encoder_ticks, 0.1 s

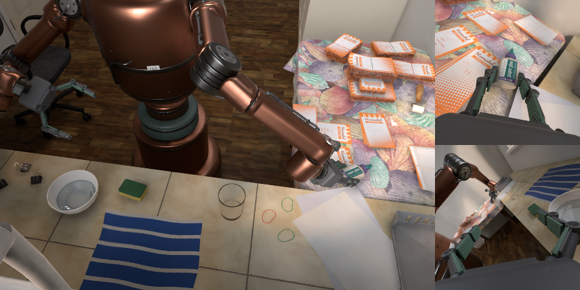R joints 22 53 -12 117 -68 55 -28, 487 -85 213, 17 94 -29, 88 -28 -39, 138. L joints 103 31 140 79 6 35 93, 438 758 28, -44 65 -61, 83 56 0, 55. Torso joints 273. Camera 1136 456 925, -64 -12 -76, -17 99 -1
2296,2648,1916,3381,1269,2676,1725,138,3216,2399,3642,2949,2119,2446,3103,55,273

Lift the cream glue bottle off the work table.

2302,2647,1911,3380,1266,2675,1731,98,3240,2396,3641,2980,2110,2416,3097,53,273
